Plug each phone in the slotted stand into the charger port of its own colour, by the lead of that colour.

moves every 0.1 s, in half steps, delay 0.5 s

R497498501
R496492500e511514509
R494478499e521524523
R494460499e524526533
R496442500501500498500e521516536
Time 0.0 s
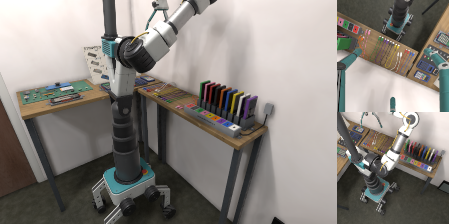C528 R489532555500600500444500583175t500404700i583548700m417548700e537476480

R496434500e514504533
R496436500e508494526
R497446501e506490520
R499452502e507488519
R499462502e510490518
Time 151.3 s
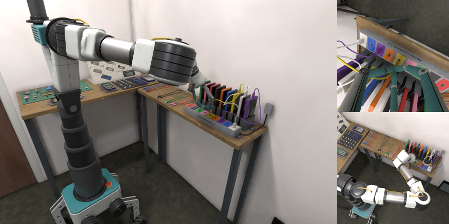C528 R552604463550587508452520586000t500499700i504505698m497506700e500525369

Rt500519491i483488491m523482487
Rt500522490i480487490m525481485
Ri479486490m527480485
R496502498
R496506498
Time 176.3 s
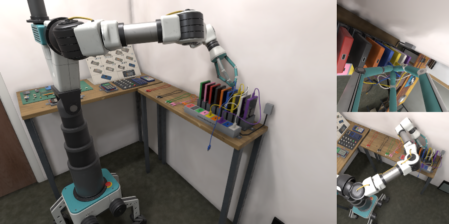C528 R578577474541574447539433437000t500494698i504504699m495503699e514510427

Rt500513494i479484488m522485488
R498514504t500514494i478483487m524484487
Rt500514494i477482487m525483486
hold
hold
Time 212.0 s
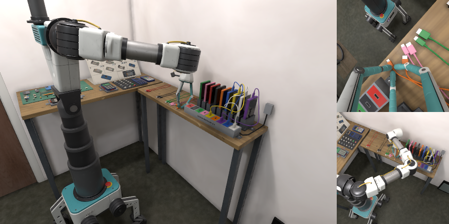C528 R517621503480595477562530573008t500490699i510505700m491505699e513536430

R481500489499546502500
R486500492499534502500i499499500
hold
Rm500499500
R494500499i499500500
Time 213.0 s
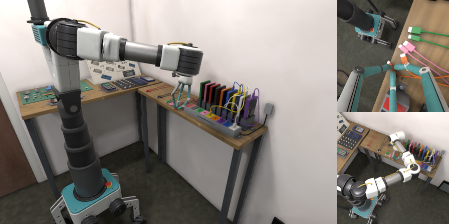C528 R512621500473595486584531545009t500489700i509505699m491506699e514536421

hold
hold
Ri499499500
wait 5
Rm501499500
Rt500502499
hold
hold
R496492498500502500500
R498486499500508500500
R501484498501518498500t500499501
R503486497501530498500
R502490496500538500500i500501500m500501500
R502494496500540500500i501501500
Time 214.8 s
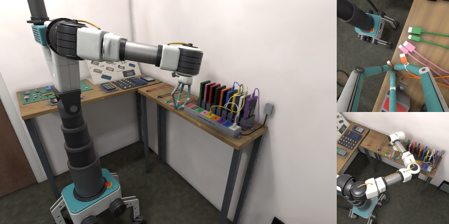C528 R512621500473595486584531544008t500491699i509505700m491505700e514536421

R502494496500542500500e500494471
R503494497500540500500
R503494497500528500500
Rm499500500
hold
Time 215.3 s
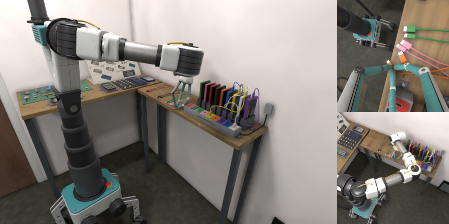C528 R512619500471595491591530529008t500490700i508505700m491505700e514535417

R498498499500502500500m498500500
hold
Rm498501501
R494500499500500491500m498502501
R487502499501502478500
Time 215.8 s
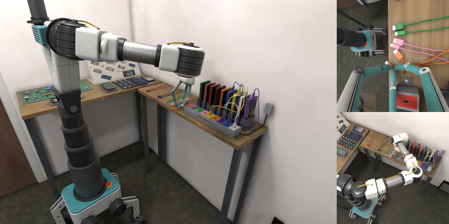C528 R513619500470595497595531510008t500490700i509506700m492505699e514534413

R486504498503502473500
R486506498504502477500
R491508500502500486500m501500500
R495508502
R497506501500500500500
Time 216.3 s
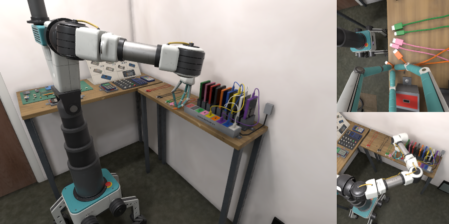C528 R513619500472596497595528509008t500490700i509506700m491504700e514534412

R496504500500500504500
R494504499499500511500
R489504499499500517500t500499500
R486504498497500521500
R483504499498500519500t500497501
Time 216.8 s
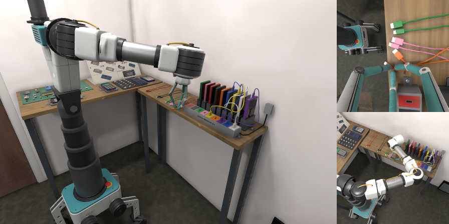C528 R512621499484599499598516509009t500490700i509506700m491506700e513534410

R483502499502500510500
R483502494510500493500i499499500
R482500492518500480500t500499500m500499499
R483500490525500470500
R484500493526500468500m499499500
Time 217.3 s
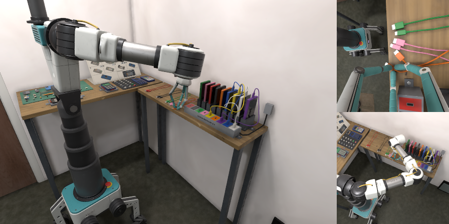C528 R511621499475597498596525508009t500490699i510506700m491506700e513535411

R485500493527500466500t500501500
R485500493527500466500e481504430
R485500493528498467500t500502500e480502434
R486500496523498473500t500503500e482504443
Rt500504499
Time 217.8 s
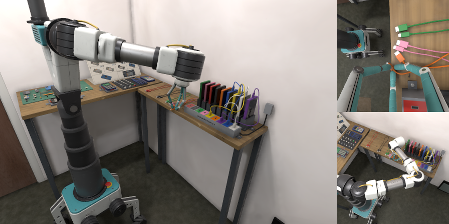C528 R509621499484598508598516510010t500488700i509505700m491505699e512535401

hold
Rt500504499
R498500504501500498500
hold
R499500502t500504499m501500500
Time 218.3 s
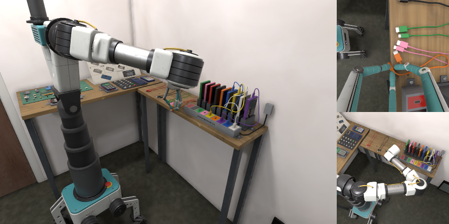C528 R508621498505597525599492512010t500487700i509505700m490505699e508536390

hold
Rt500503499m503499500
Rt500501499m504498500
Rm501500500
Rt500508497i490494496m508495496
